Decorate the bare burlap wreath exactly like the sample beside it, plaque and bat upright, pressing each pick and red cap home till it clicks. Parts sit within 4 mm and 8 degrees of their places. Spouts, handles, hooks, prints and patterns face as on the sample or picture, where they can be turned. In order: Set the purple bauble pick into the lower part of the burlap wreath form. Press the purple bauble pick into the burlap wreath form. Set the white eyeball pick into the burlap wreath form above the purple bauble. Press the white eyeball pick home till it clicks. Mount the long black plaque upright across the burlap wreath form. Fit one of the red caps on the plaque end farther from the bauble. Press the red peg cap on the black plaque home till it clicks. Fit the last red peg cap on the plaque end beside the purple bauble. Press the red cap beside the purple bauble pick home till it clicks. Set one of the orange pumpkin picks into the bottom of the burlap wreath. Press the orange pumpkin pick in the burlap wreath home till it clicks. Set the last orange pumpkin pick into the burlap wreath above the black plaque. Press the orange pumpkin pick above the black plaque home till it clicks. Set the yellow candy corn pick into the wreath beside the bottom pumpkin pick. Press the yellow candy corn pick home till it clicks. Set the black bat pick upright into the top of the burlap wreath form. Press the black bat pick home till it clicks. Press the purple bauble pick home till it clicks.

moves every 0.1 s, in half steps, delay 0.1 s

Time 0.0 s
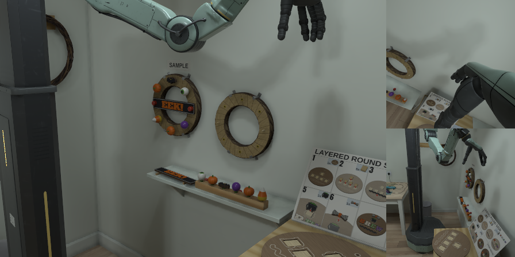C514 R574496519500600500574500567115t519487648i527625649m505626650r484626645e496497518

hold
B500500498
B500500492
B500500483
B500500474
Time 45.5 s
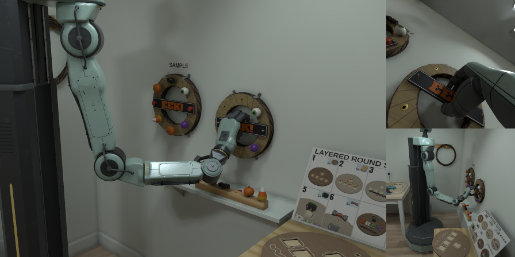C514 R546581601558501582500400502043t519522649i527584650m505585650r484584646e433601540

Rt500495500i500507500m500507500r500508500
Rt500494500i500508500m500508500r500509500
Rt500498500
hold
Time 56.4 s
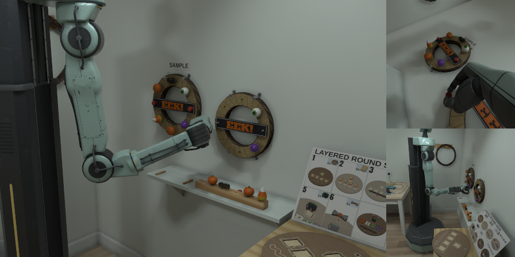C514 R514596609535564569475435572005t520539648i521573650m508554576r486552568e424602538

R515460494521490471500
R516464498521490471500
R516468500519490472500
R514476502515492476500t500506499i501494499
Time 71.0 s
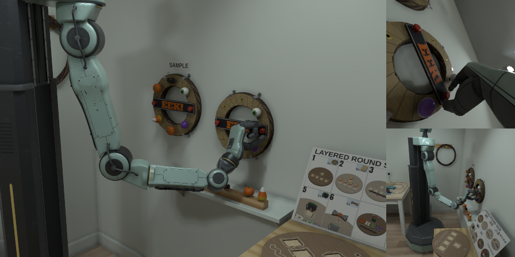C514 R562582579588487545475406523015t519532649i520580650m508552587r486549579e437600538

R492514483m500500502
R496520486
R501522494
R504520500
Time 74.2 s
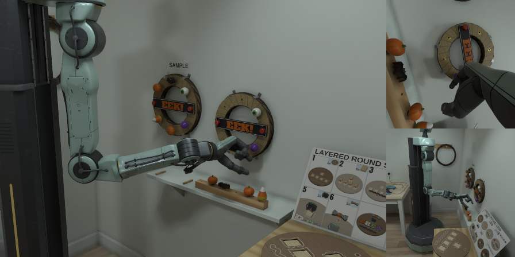C514 R550611568580560505529455584028t519524649i520590651m508552589r486548579e413602538

R498536498468508522500
R500536498468508522500
R502536500470508522500
R504536498472508519500
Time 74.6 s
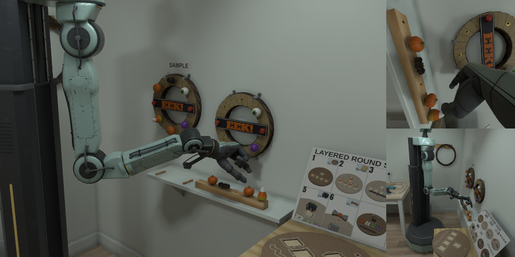C514 R549620566568571485539481590028t519524649i520590651m508552589r486548579e417602538

R506536497476506517500
R508538497483504512500
R509536495
R509532495
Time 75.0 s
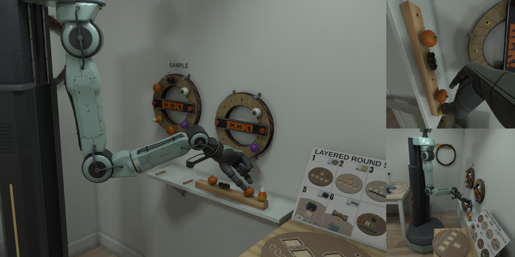C514 R550629565560575471544500590028t519524649i520590651m508552589r486548579e423602539

R507524495500500500500
R506514497
hold
hold
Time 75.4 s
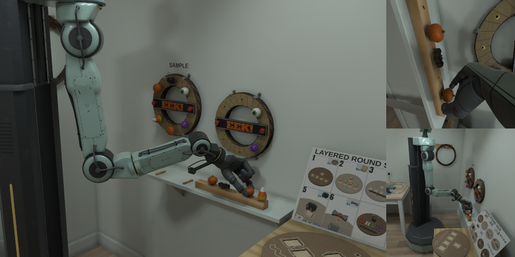C514 R552633564560575471544500590028t519524649i520590651m508552589r486548579e424602539

hold
Rt501503500i500495500
Rt500505500i500493500
Rt500505500i500493500
Rt500504500i500492500
Rt500500499i500496499
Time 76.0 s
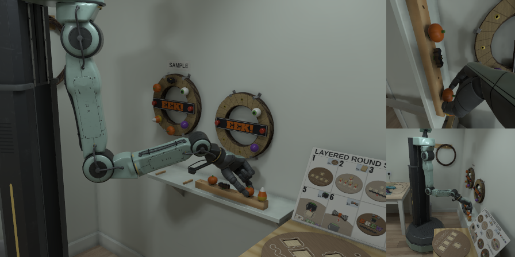C514 R552633564560575471544500590021t519528649i520584651m508552589r486548579e424602539

Rt501504499i501494498m500500499r500500499
Rt501509498i502491497m500500497r500500497
R500498500t501511498i502490498m500500496r500500496
R500490500i501490498m500500496r500500496
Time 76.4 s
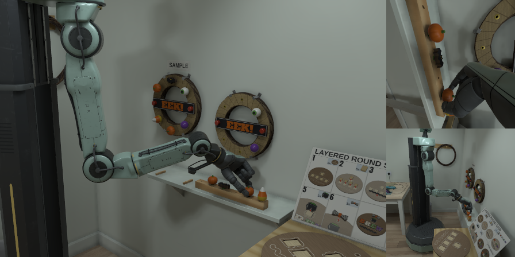C514 R552633564560575471544500590020t520528648i520581650m508552588r486548578e424602539

R500480500m500500496r500500497
R500468500498500500500m500500496r500500497
R498462500500500500500m500500496r500501497
R497466504510506499500
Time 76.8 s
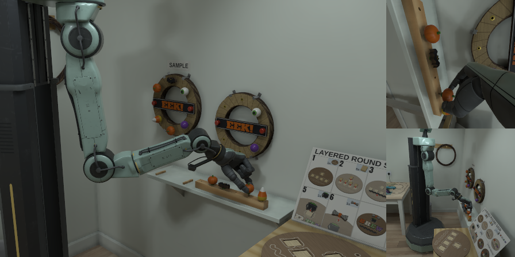C514 R552629564560574470544500590019t520528648i520581650m508552582r486548573e425602539

R495476509520514500500m500500496r500501497
R491484513528518499500
R490486515532518496500m500501497r500501497
R490488515532518496500
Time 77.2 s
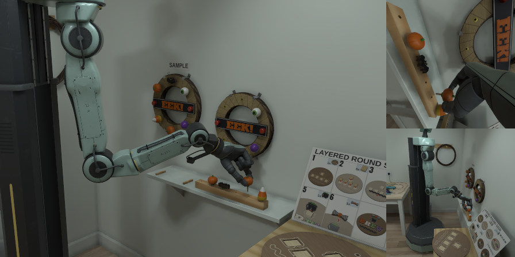C514 R550623566558578475552488585019t520528648i520581650m508552578r486550570e423602539

R490488515532520498500
R490488515532520498500m500501499r500501499
R490490515532520498500
R490488515532520496500
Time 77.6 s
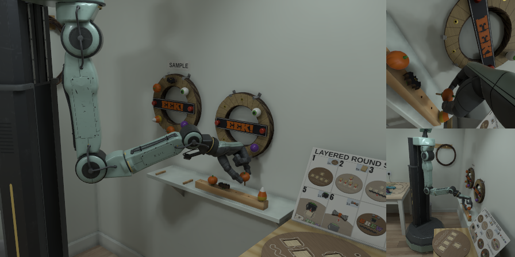C514 R548620570556581486563468571020t520528648i520581650m508554576r486551568e417602538

R490488513532520496500
R490490513532518496500
R490490515532518498500
R490490515532520498500
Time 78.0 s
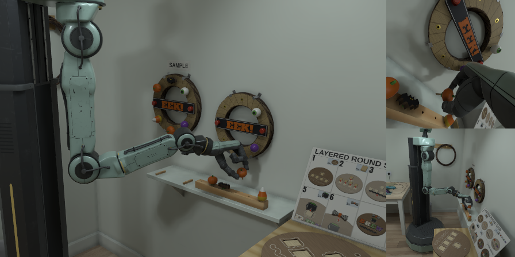C514 R546618574557582498571452550020t520528648i520581650m508554575r486551567e412602536

R490488515532520496500
R488490516532520496500
R488488516532520498500
R490490515532520498500
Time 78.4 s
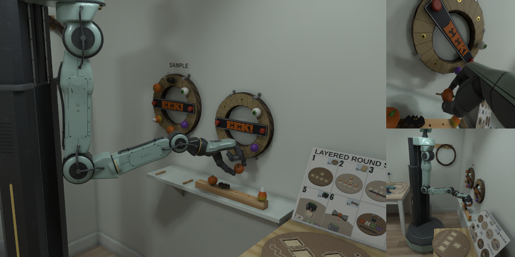C514 R544615578559580509576441526020t520528648i520581650m508554575r486551567e407602535

R490490515532518498500
R490490515532518498500
R490488513532518498500
R490490513532518498500
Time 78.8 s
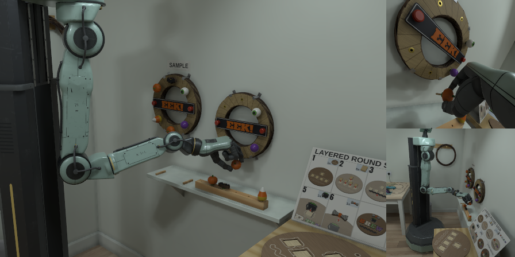C514 R541613581562576519577437500020t520528648i520581650m508554575r486551567e405601533

R490490513532518498500
R488492514532518498500
R488492516532518498500
R488490518532520498500
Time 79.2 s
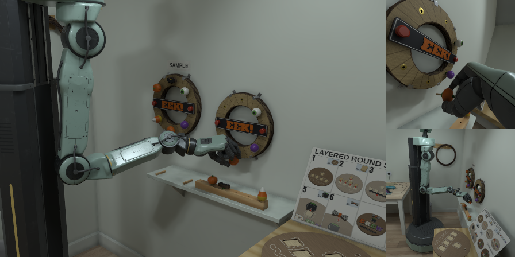C514 R539610585566569528575439474020t519528648i520581650m508554575r486551567e404601531

R490490517532520498500
R492492517530518498500
R494494517526516499500
R502496516516510498500
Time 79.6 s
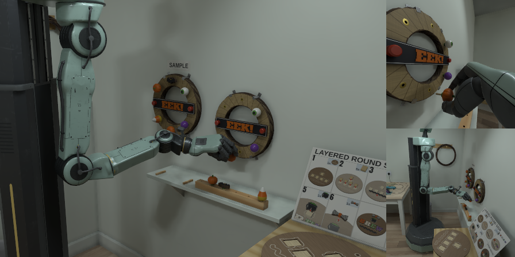C514 R537608589573560534567448448020t519528648i520581650m508554575r486551567e407602530

R510500515506504499500
R509500509
hold
hold
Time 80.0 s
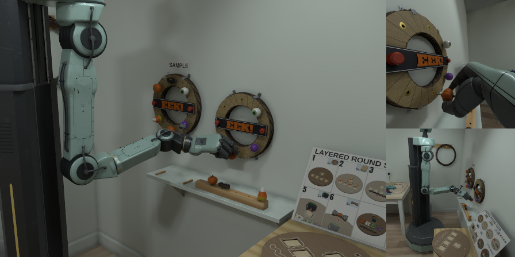C514 R538607592574558534565450443020t519528648i520581650m508554575r486551567e409602532

hold
R502502504502500498500
R505502507504500498500
R507502509504500498500
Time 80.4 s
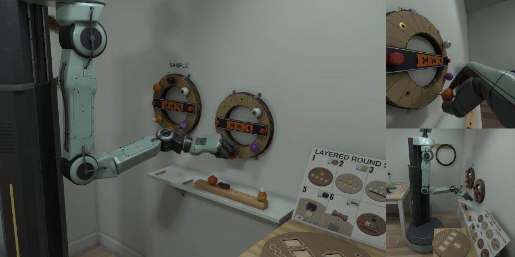C514 R538607592575557535565450442020t519528648i520581650m508554575r486551567e410602532

R509500511
R514500514
R518500518
R516500518
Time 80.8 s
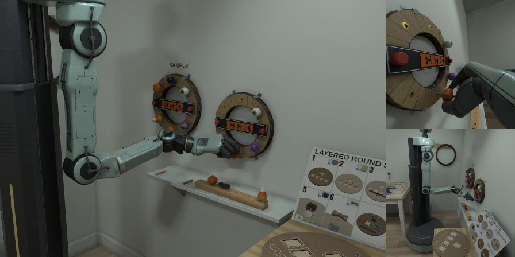C514 R540607595575556535564450442020t519528648i520581650m508554575r486551567e412602534

R512498515
R505500507
hold
hold
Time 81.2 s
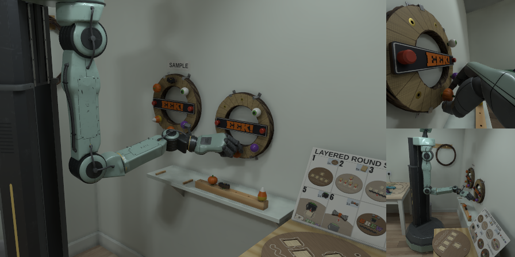C514 R543607597575556535564450442020t520528648i520581650m508554575r486551567e415602536

Rt500505499i500495499
Rt500499500i500499500
Ri500501500
Rt500499500
Rt500499500
Ri500501500
Rt500497500i500503500
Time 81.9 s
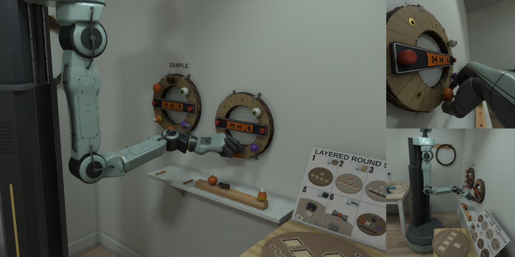C514 R543607598575556535564450442023t519527648i520583650m508554575r486551567e415602536

Rt500498500
Rm500500501r500499501
Ri499502500m500499506r500498506
R495500495m500498509r500497508
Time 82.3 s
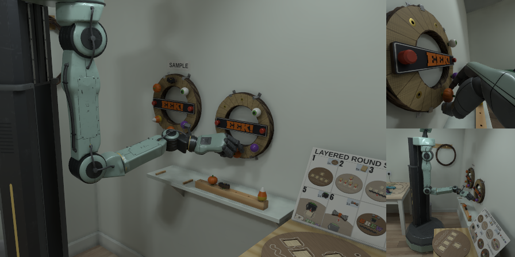C514 R543607598575556535564450442026t519525648i520586650m508554576r486551567e415602536

R488500483i500501500m500498509r500498508
R477502477m500500507r500500506
R469504478m500500503
R466508486m500500503r500500502
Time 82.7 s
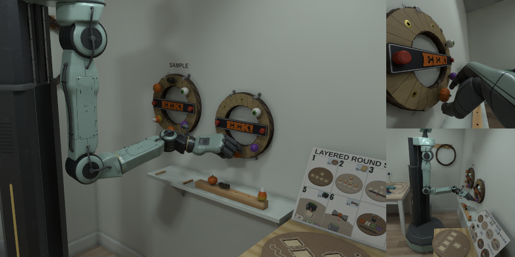C514 R540608595575556535564450442026t519525648i520588650m508552586r486548577e412602534

R468516500m500500502
R475518511r500500501
R484514518
R496510521
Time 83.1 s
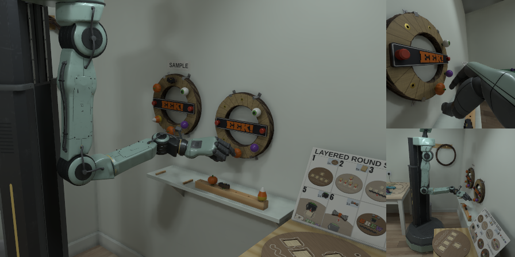C514 R534610594575556535564450442026t519525648i520588650m508552589r486548579e408602530

R509506521
R514504518
R516502516
R516502516
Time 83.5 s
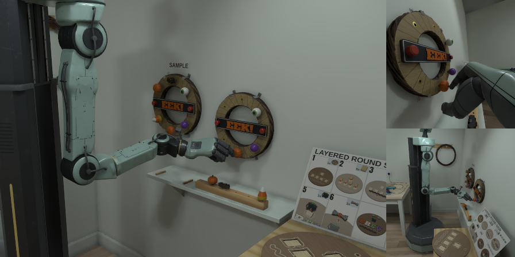C514 R534612598576556534564450441026t519524648i519588650m508552589r486549580e411602532

R514502516
hold
hold
R498500502t500499500i500502500
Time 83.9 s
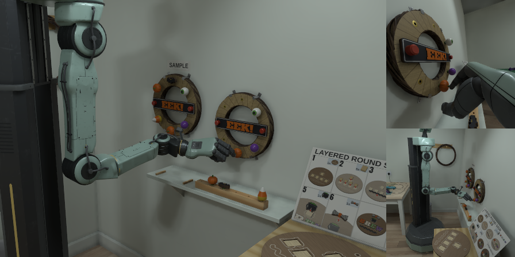C514 R535612598576555534563450440026t519524648i519587650m508552589r486549580e411602533

R487498490498494502500
R484502486491494505500
R482504486483494510500
R487506491477492513500
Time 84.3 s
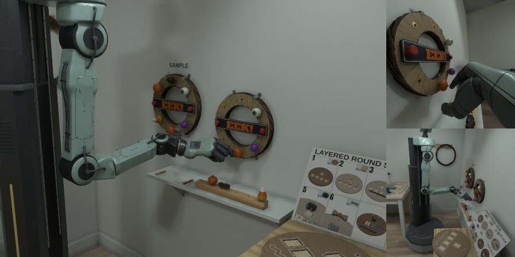C514 R532612596573559533566449445028t519524648i519589650m508552589r486549580e408602529

R492508499474492515500
R494510503470492518500
R495508505468490518500
R495508505468490518500
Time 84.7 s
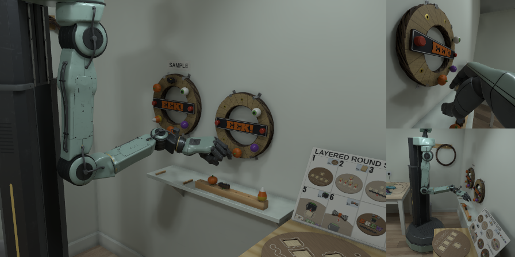C514 R530614595565571525574448457028t519524648i519589650m508552589r486549580e408602530

R495508505468490518500
R495510505468490520500
R495510505468492518500
R495510505468492518500
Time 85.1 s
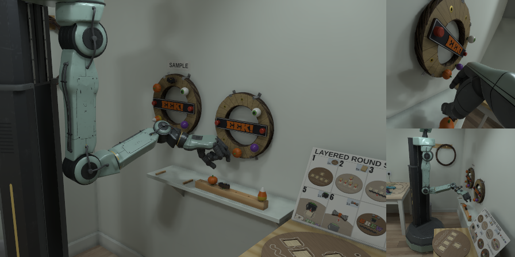C514 R528617595553584511584451476028t519524648i519589650m508552589r486549580e412602533

R495508505468490518500
R494508503468490518500
R494510503468492520500
R492510503468492520500
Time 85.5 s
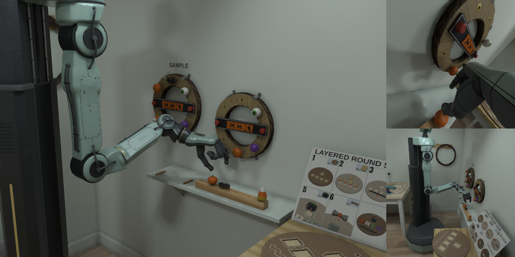C514 R526620595539591490591460495028t519524648i519589650m508552589r486549580e418602540

R493510505468492518500
R493510505468490518500
R492508503468490518500
R492508503468492520500
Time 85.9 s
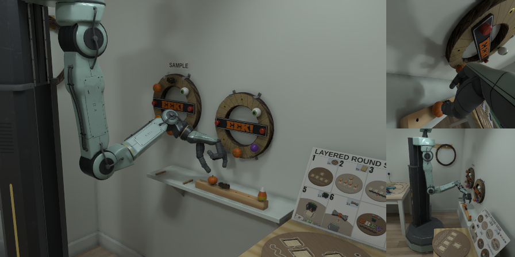C514 R524622595529591472596472508028t519524648i519589650m508552589r486549580e422602544

R492510503468492520500
R491512505470492518500
R492512503472492515500
R494514499476494515500
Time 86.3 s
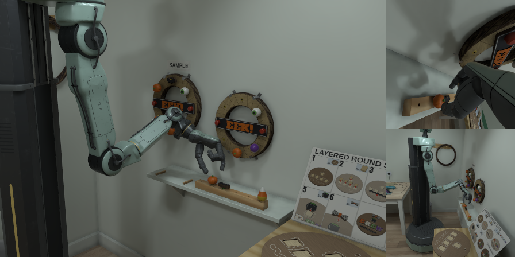C514 R521624595519586452597489519028t519524648i519589650m508552589r486549580e428601551

R496520497481496512500
R497528494491496507500
R501532492
R501528490500500500500
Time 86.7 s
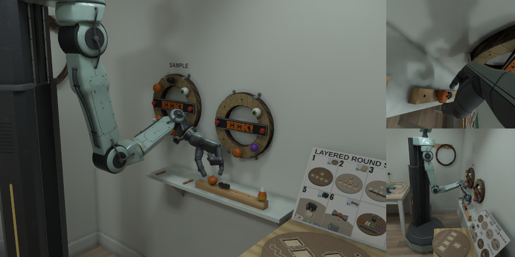C514 R520628594514579441597500524028t519524648i519589650m508552589r486549580e430600553

R501520492
hold
hold
R500500500
